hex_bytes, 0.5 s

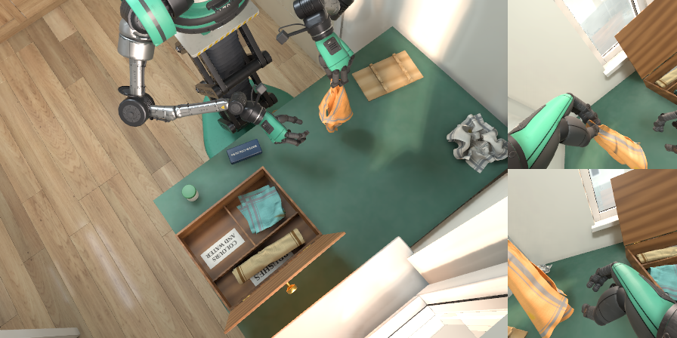R 3 1240 578, 78 58 24, 31 -1 -95, 30, tips 15 24 125, 24 69 125, 6 70 125, -10 40 66, -21 39 59. L 99 1046 626, 10 99 -14, -55 17 82, 0, tips 15 -44 123, 24 -52 125, 6 -53 124, -10 -43 56, -22 -42 51. Base. Camera 2203, -11 93 34, 99 12 0

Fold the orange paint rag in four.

8127CD80B7797FC862AE48008008008008008008008008008008008008008008007F87EE8018027D369BFFF800800800800800800800800800800800800800800800800800800
